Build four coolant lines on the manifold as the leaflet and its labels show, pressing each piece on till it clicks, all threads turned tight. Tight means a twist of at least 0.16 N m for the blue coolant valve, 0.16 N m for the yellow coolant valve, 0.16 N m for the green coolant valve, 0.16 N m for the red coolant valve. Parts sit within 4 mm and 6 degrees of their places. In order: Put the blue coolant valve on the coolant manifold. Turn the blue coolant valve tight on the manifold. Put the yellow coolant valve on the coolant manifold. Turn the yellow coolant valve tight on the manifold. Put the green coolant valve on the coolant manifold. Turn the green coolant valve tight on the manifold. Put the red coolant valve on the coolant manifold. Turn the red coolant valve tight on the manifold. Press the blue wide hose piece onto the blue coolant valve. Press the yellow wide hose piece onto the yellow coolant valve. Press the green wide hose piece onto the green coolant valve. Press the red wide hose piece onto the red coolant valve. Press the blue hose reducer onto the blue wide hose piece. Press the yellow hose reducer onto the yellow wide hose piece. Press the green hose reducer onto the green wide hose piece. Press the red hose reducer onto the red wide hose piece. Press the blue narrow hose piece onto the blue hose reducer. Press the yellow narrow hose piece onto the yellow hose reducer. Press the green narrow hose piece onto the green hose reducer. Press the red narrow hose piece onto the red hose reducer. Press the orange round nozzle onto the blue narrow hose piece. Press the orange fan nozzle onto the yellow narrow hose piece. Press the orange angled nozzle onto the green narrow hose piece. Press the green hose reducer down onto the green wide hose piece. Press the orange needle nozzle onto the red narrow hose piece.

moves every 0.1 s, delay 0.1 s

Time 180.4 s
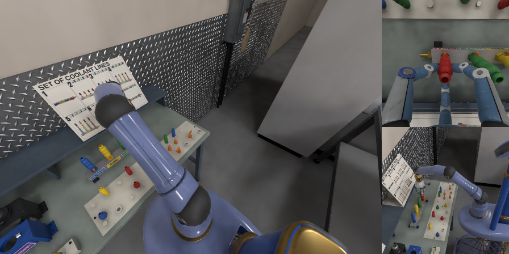C547 R418654385504600497407503464028t500476646i519513646m483510645e454565320

R500493499t500495500i505503500m494504500
R500483499t500492501i507503501m491505502
R500468498t500491501m491505502
R500459492t500497501i504501501
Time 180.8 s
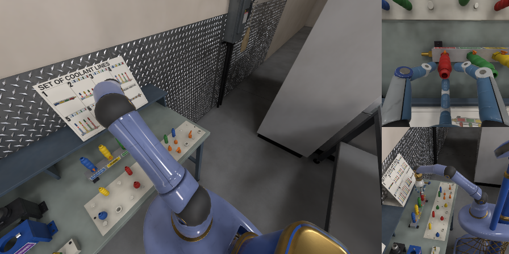C547 R418649385504600497407503464041t500470646i524515646m477514645e455564320

R497468472e506478475
R494484450500500500500e506473462
R491500438i501500500m499500501
R492508436500500500500
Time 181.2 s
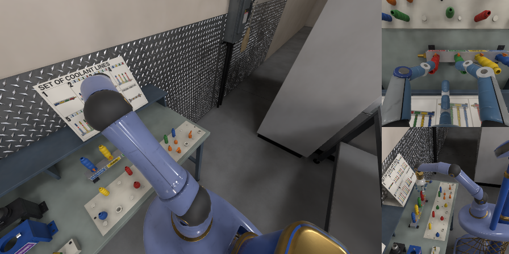C547 R416639371503600498407502465046t500468647i526515646m474516646e458555310

R492513437500500500500
R492514436
R492513436500500500500
R492513437
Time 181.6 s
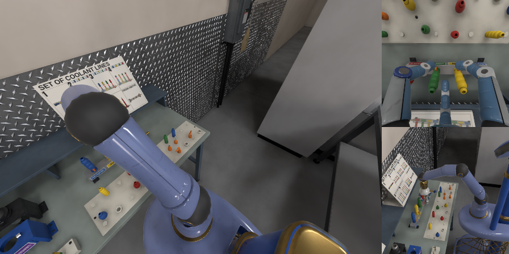C547 R413644344503600499406502465047t500468647i527515646m473516647e463547295

R492513437500500501500
R492513437
R493513437e506495477
R493513437500500501500e503497477
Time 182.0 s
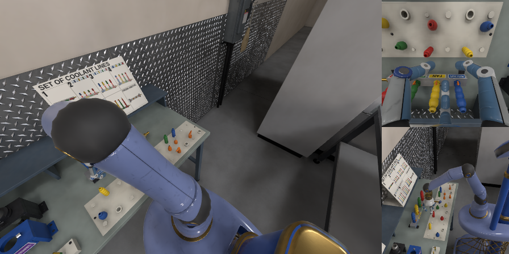C547 R410649318502600500406501465047t500468647i527515646m473516647e467543285

R492513437e502499478
R493514439
R493519446
R494523456500500501500
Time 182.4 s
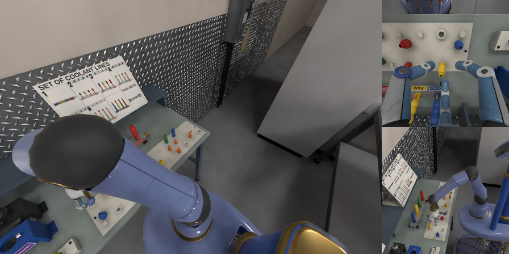C547 R407655292501600500406501465047t500468647i527515646m473516647e468542275

R496523473
R499519488
R500511498
hold
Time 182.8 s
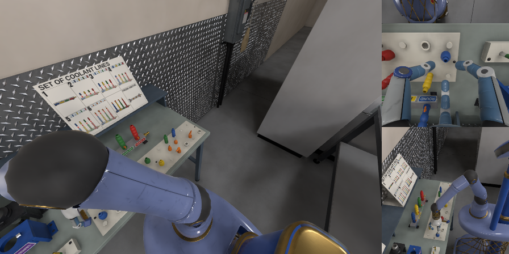C547 R406664283500600501406500465047t500468647i527515646m473516647e464545271

hold
R501499500
hold
hold
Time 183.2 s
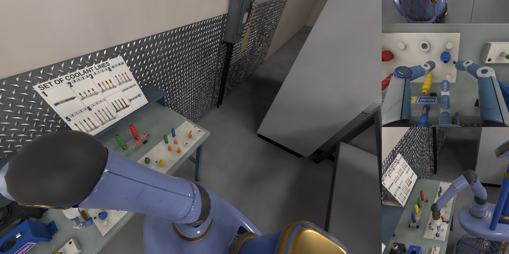C547 R406664283500600500406500465047t500468647i527515646m473516647e463545271

hold
R500508499
R502517498t500503500i498499500m503498500
R502528498t500503499i496498499m505497498
R502535498t500510496i487492495m514492494
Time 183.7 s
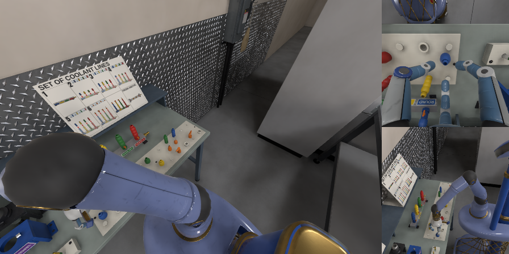C547 R406668282500600500406500465046t500469647i527515646m474515647e461546271

R501532499t500504500i497498500m503498500
R500521500t500507502i495497502m501500502
R500509500t500505502i500501503m499501503
Rt500503501i497499501m502499501
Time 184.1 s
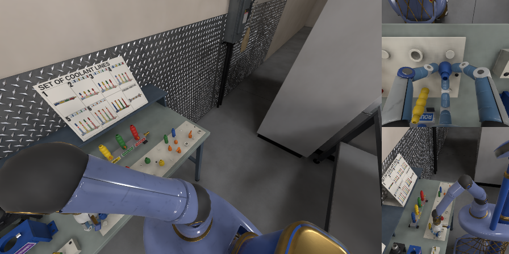C547 R406680282500600500406500465031t500476646i520511646m480511646e454551270

hold
R500500500t500511495i485491492m514492493
Rt500520490i475485484m524486485
Rt500521489i475485483m525486484
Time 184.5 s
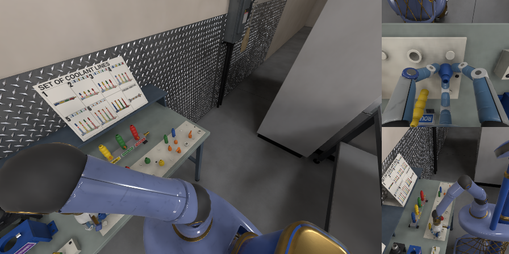C547 R406681282500600500406500465026t500480647i518511647m481511647e453552271

Rt500518491i477487486m522487487
Rm521488487
R500499500i478487487
R500492500
R500483500
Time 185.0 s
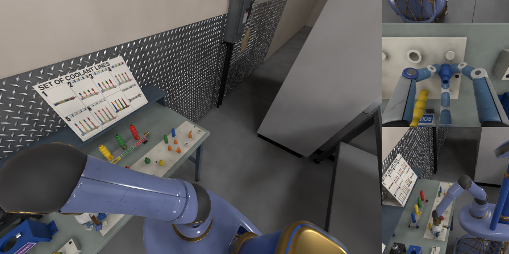C547 R406681282500600500406500465024t500481646i517510646m482511646e453552271

R501469500
R498456504
R490452517
R482455532e510493509
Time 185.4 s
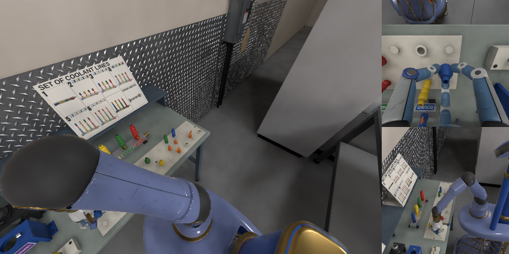C547 R406669282499600500406500465024t500481646i517510646m482511646e461546271

R474461543e498500511
R471466548e489506514
R470470551e483510517
R469471551e480512518
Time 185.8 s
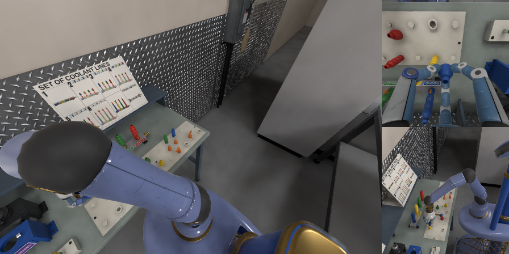C547 R397652298500600500406500465024t500481646i517510646m482511645e462545276

R470470551e478515520
R470471551e477518522
R472473547e477520523
R475476542e479521523
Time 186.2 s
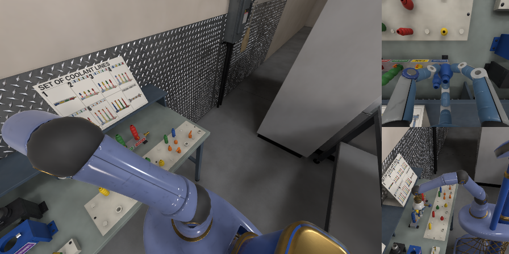C547 R384639318500600500406500465024t500481646i517510646m482511645e453551284

R482482532e484518519
R489490520500500501500e490512513
R494495510
hold
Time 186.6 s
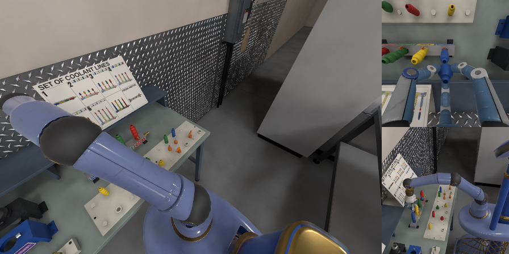C547 R376631331500600500406500465024t500481646i517510646m482511645e447558292

hold
Rm520487488
hold
hold
R501508500500500499500
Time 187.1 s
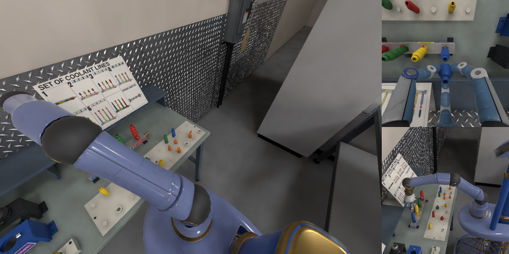C547 R375631332500600500406500465024t500481646i517510646m482510645e446559293

R501517500500500498500
R501527499
R501530499501500499500
R501525499
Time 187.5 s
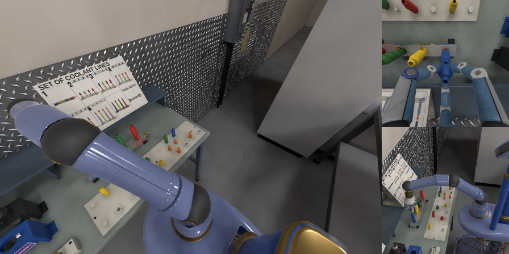C547 R376638332502600500406501465024t500481646i517510646m482510645e445560293

R501517500
R501512500
R500512500
R500511500
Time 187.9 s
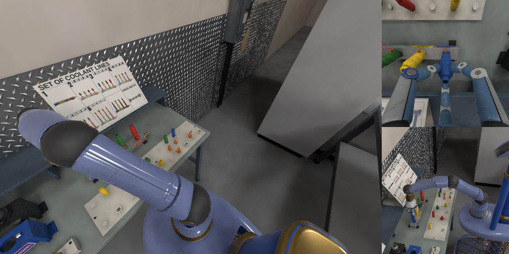C547 R376646332502600501406502465024t500481646i517510646m482510645e443562293

R500514500
R500514500499500499500t500519490i476486485m523487486
R500513500t500520490i475486485m524486486
Rt500522488i473484482m526485483
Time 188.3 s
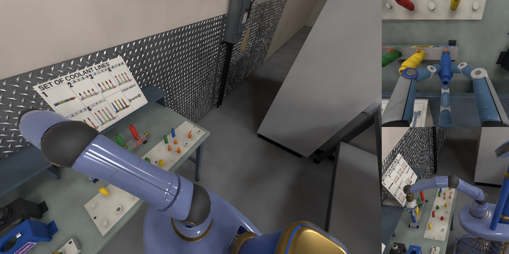C547 R376647332501600501407502465023t500481645i517510645m482511645e442562293

Rt500523487i471483480m528483481
hold
R500508500t500524487i470483479m529483481
R500504500t500519491i476486486m523486487
R500502501t500507497i491495496m509495496
R500501501t500499500i500500501m501500500
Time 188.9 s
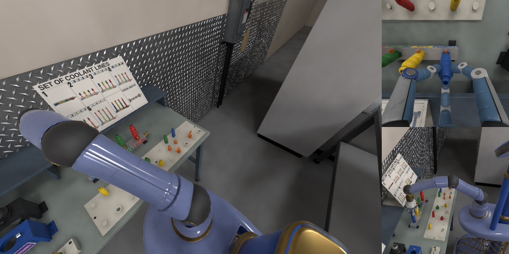C547 R376647332502600500407502465023t500481645i517510645m482511645e443562293

Ri501500500m499500500
R500502500t500499500i501501500m499501500
Rt500498499i501501499m499501499
R500500500
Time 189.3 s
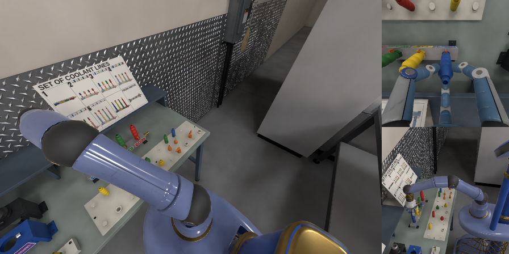C547 R376647332502600500407502465028t500479645i519511646m481512645e443562293

R500492500t500492500i507504500m493504500
R502482500t500492502i507504501m492504502
R509470502m494503502
R520467503t500497501
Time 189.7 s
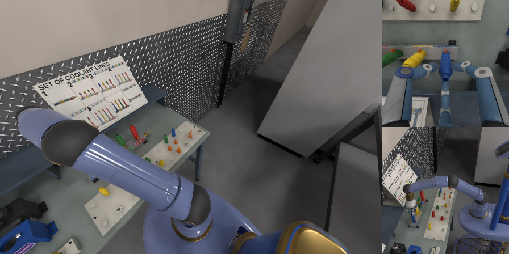C547 R376643332502600500407502465040t500472646i524514646m475515645e444561293

R539483506t500498500e527474492
R555506508
R562520509500500500500i501500500
R563523510
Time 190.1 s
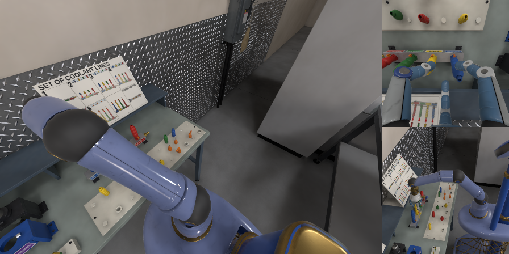C547 R391637335502600500406502465046t500469646i526515646m473516647e455551291

R563524509
R564525509500500500500
R563524509
R563524510
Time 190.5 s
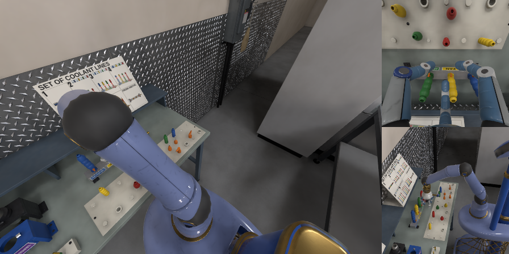C547 R417647339501600500406501465047t500469646i527515646m473516647e468543291

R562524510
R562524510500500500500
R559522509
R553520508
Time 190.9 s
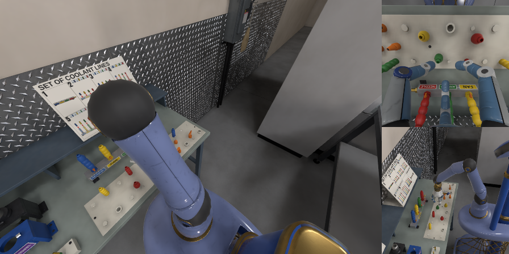C547 R443657343500600500406500465047t500469646i527515646m473516647e478540293

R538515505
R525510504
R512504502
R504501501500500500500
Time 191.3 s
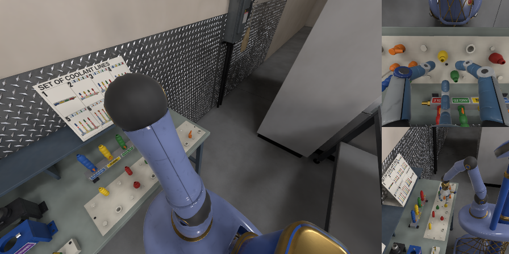C547 R460664345500600500407500465047t500469646i527515646m473516647e482539297

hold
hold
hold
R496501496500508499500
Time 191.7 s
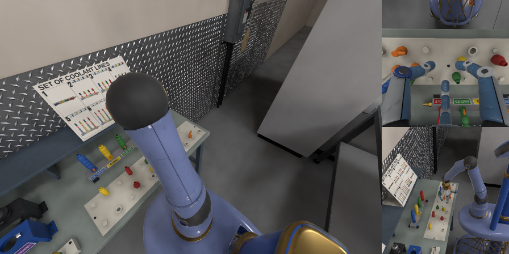C547 R461664346500600500407500465047t500469646i527515646m473516647e482539297

R492503493500514499500
R491514493500513499500e482506502
R492526494500508500500t500502500i498499500m502499500e476511510
R495532497500504500500t500503499i496498499m504497499e476513516
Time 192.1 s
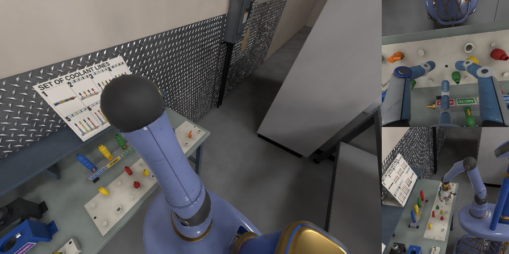C547 R459667344501600500402501478047t500469646i527515646m473516647e478540297

R499530499t500511497i487493495m514492495e481514519
R500523500t500504500i497499500m503498500
R500515500500500501500t500506501i496498501m502499501
R500507500t500501502i501500503m500500503
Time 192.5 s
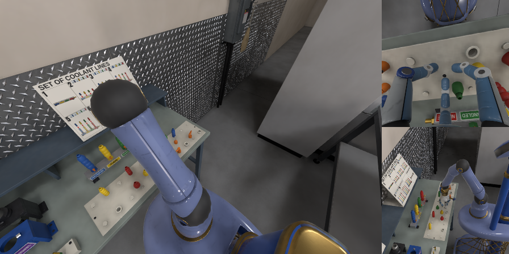C547 R458679343501600500402501482029t500476645i519511644m482511644e470546304

Rt500503501i498499501m502499501
Rt500504500i497498500m504498500
Rt500506498i493496497m508496497
Rt500515493i481489490m519489490
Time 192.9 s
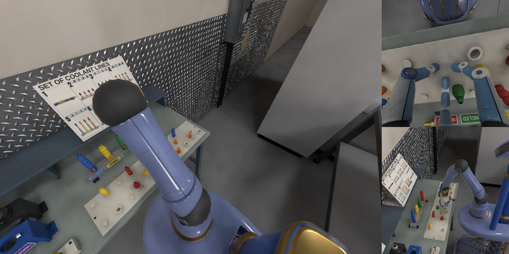C547 R458681343501600500402501482027t500479647i519511646m482511647e469547305

Rt500501500i499500500m501499500
Rt500505498i494497498m506496497
Rt500493504i509505505m491505505
Rt500492503i509505504m491505504
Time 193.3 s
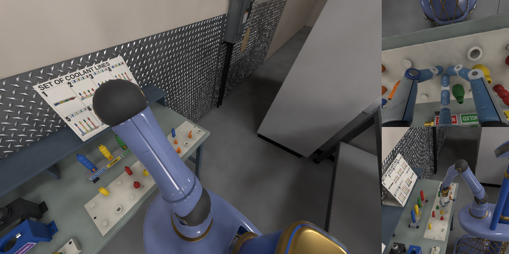C547 R458681343501600500402501482008t500486644i510506643m491505643e469546305

Rt500486503i514508504m485508504
R500498500t500486500i513507501m486508501
R500491500t500490500
R500482500
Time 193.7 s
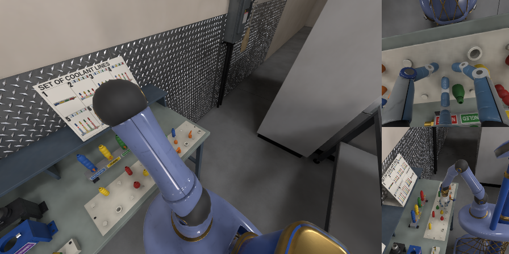C547 R458680343501600500402501482035t500474647i522513647m478512647e469546305

R500469500
R501459500i501501500
R501454500
R500456500
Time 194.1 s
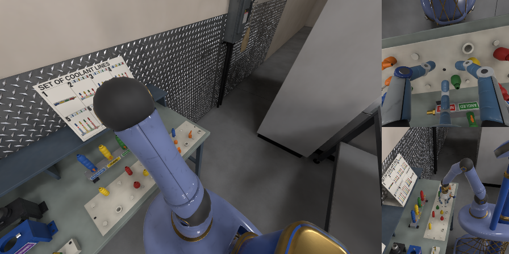C547 R458669343500600500402500482046t500469647i527515646m473515646e477541297

R500464500
R500475500
R500487501
hold
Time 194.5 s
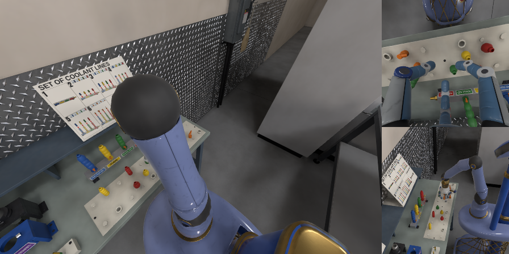C547 R458654342500600500402500482047t500469647i527516646m473516646e488536290

hold
R500500500
hold
hold
R496503497500496500500
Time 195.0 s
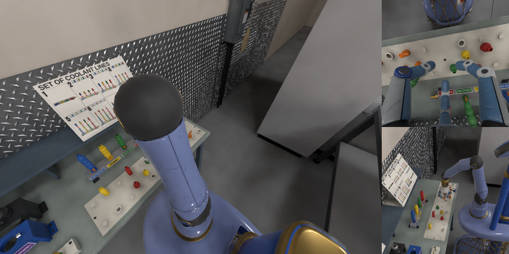C547 R458653343500600500402500482047t500469647i527516646m473516646e489536290

R491507493500491500500
R483513487500484500500
R477518483500477500500
R474521480500474500500
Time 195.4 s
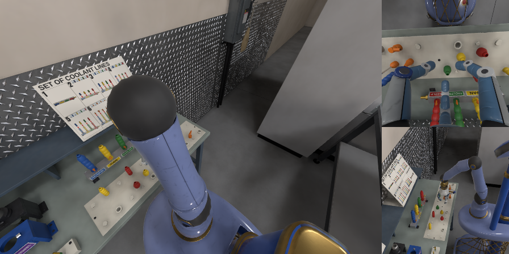C547 R453657339501600500406500465047t500469647i527516646m473516646e486537290

R475520480500475500500
R481515485500480501500
R487509491500487501500
R494504496500494501500
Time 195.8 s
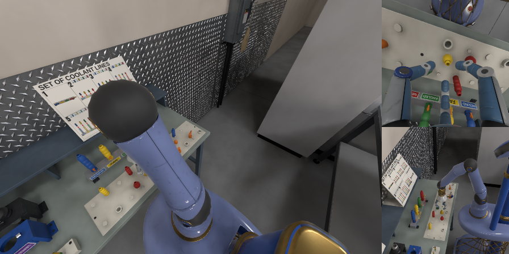C547 R444664332501600500422501437047t500469647i527516646m473516646e478539292

R498501498
hold
hold
hold
R500508500
